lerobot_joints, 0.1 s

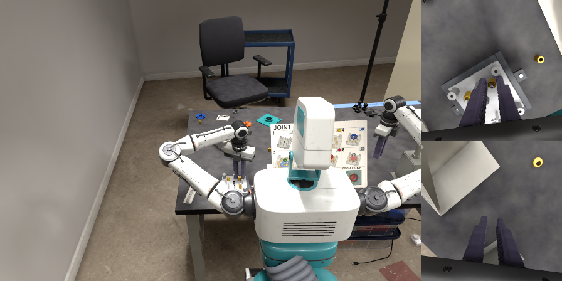R joints 122 72 -94 96 103 -114 -18, 400 -431 103, 0 0 -100, 69 -72 0, 18. L joints 121 54 -97 125 115 -95 49, 335 203 48, 0 0 -100, -37 -93 0, 18. Torso joints 210. Base. Camera -707 252 990, 82 6 -57, 3 -100 -6
{"right_j1.pos": 121.5, "right_j2.pos": 72.4, "right_j3.pos": -94.2, "right_j4.pos": 95.6, "right_j5.pos": 102.6, "right_j6.pos": -114.5, "right_j7.pos": -18.5, "right_grip.pos": 14, "left_j1.pos": 120.9, "left_j2.pos": 53.7, "left_j3.pos": -96.8, "left_j4.pos": 125.1, "left_j5.pos": 115.5, "left_j6.pos": -94.6, "left_j7.pos": 49.5, "left_grip.pos": 14, "t1.pos": 210.1, "forward.pos": 0.0, "left.pos": 0.0, "turn_left.pos": 0.0}

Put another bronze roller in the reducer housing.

{"right_j1.pos": 121.5, "right_j2.pos": 72.5, "right_j3.pos": -94.2, "right_j4.pos": 95.6, "right_j5.pos": 102.6, "right_j6.pos": -114.5, "right_j7.pos": -18.5, "right_grip.pos": 14, "left_j1.pos": 121.2, "left_j2.pos": 53.6, "left_j3.pos": -96.5, "left_j4.pos": 124.8, "left_j5.pos": 116.0, "left_j6.pos": -95.0, "left_j7.pos": 49.4, "left_grip.pos": 14, "t1.pos": 210.2, "forward.pos": -0.2, "left.pos": 0.0, "turn_left.pos": 0.0}
